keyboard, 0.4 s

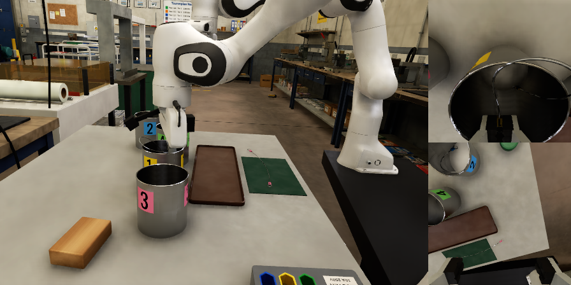R -36 85 1046, 0 100 0, 34 0 94, 80. L -90 253 677, 0 100 0, -28 0 96, 6. Camera 364, 2 32 95, 100 -6 0

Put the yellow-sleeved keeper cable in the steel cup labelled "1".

L> a3 f20 w7 q7 z15
